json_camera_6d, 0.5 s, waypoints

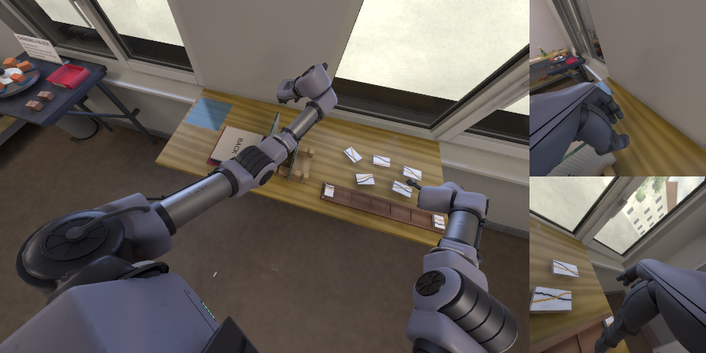R 652 81 676, 36 40 84, 85 -51 -12, 96, tips 15 -12 123, 26 105 124, 5 106 125, -16 106 122, -40 102 103. L 111 -328 735, 22 10 97, 83 50 -24, 28, tips 15 -25 125, 22 -69 125, 5 -69 126, -11 -40 66, -27 -38 59. Base. Camera 797, 0 -42 -91
{"right": {"position": [0.652, 0.081, 0.676], "rotation": [-0.382, -0.760, 0.527, 0.853, -0.509, -0.117], "gripper": 0.096, "thumb": [0.015, -0.012, 0.123], "index": [0.026, 0.105, 0.124], "middle": [0.005, 0.106, 0.125], "ring": [-0.016, 0.106, 0.122], "little": [-0.040, 0.102, 0.103]}, "left": {"position": [0.111, -0.328, 0.735], "rotation": [0.512, -0.858, -0.030, 0.829, 0.504, -0.243], "gripper": 0.028, "thumb": [0.015, -0.025, 0.125], "index": [0.022, -0.069, 0.125], "middle": [0.005, -0.069, 0.126], "ring": [-0.011, -0.040, 0.066], "little": [-0.027, -0.038, 0.059]}, "base": [0.000, 0.000, 0.000]}

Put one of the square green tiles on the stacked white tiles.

{"right": {"position": [0.652, 0.081, 0.676], "rotation": [-0.382, -0.760, 0.527, 0.853, -0.509, -0.117], "gripper": 0.096, "thumb": [0.015, -0.012, 0.123], "index": [0.026, 0.105, 0.124], "middle": [0.005, 0.106, 0.125], "ring": [-0.016, 0.106, 0.122], "little": [-0.040, 0.102, 0.103]}, "left": {"position": [0.111, -0.328, 0.735], "rotation": [0.514, -0.857, -0.031, 0.828, 0.505, -0.242], "gripper": 0.028, "thumb": [0.015, -0.025, 0.125], "index": [0.022, -0.069, 0.125], "middle": [0.005, -0.069, 0.126], "ring": [-0.012, -0.041, 0.065], "little": [-0.027, -0.038, 0.059]}, "base": [-0.008, -0.048, 0.063]}
